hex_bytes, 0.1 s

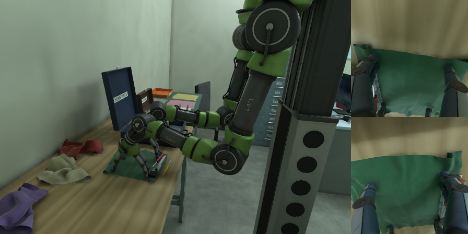R -131 519 983, 3 100 -5, 97 -4 -22, 126, tips 0 -80 143, 12 70 147, -12 69 147. L -166 520 818, 5 100 3, -98 4 21, 126, tips 0 82 142, 12 -72 147, -12 -72 146. Base. Camera 1356, 1 31 95, 100 -5 0

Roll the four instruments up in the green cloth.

80A80680980D7FE7F42B380082180B8007EE8078007EB8098027F880D8008008000008007EF803800800800800800800800800800
